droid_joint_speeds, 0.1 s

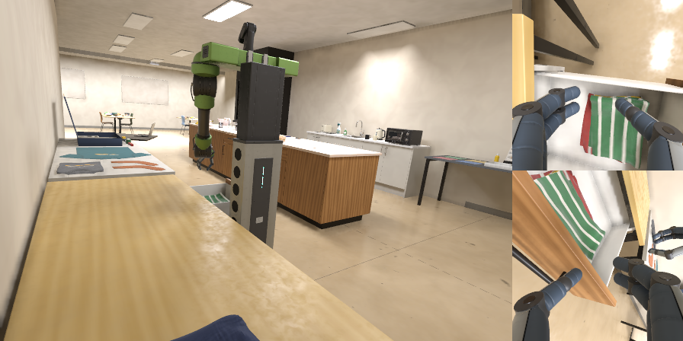R joints 37 -11 99 17 -100 -96, 375 -257 819, 32 79 -52, 37 40 84, 40, tips 0 -29 146, 12 28 147, -12 28 147. L joints -27 14 88 23 -83 110, 543 -21 868, 19 18 -96, -5 -98 -20, 46, tips 0 32 146, 12 -31 147, -12 -31 147. Torso joints 675. Base. Camera -1294 899 1309, 78 -59 -21, -59 -80 7

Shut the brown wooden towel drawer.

[0.30, 0.26, -0.48, 0.11, 0.10, -0.81, 0.67, 0.000, 0.000, 0.000, 0.000, 0.012, 0.000, 0.000, 0.012, 0.000, 0.16, 0.06, -0.02, 0.11, -0.10, -0.12, 0.64, 0.000, 0.000, 0.000, 0.000, 0.000, 0.000, 0.000, 0.000, 0.000, 0.000, 0.000, 0.000, 0.00]
